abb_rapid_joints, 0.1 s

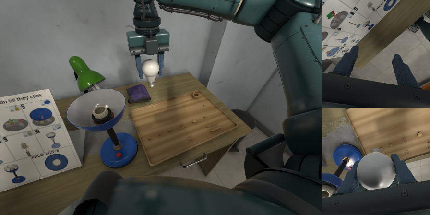R joints 115 33 -96 92 -70 97 -117, 467 -136 290, 1 0 -100, -8 -100 0, 55. L joints 115 73 -88 108 105 -111 -20, 381 361 300, 1 0 -100, -85 -52 -1, 64. Torso joints 319. Base. Head -22 45. Camera 105 -30 500, 66 -26 -71, -37 -93 0
T_ROB_R: MoveAbsJ [114.6,32.9,-95.9,91.9,-69.6,96.9,-116.6], vmax, fine, tool0;
T_ROB_R: g_MoveTo 55.2;
T_ROB_L: MoveAbsJ [115.1,72.6,-88.3,108.3,105.5,-111.3,-20.1], vmax, fine, tool0;
T_ROB_L: g_MoveTo 63.8;
Set_torso [319.3];
Set_base [0.0,0.0,0.0];
Set_head [-21.8,44.9];

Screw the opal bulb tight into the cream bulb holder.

T_ROB_R: MoveAbsJ [117.0,25.5,-93.1,89.1,-66.2,98.8,-125.2], vmax, fine, tool0;
T_ROB_R: g_MoveTo 49.9;
T_ROB_L: MoveAbsJ [115.1,72.7,-88.3,108.3,105.5,-111.2,-20.1], vmax, fine, tool0;
Set_base [0.1,-0.1,0.0];
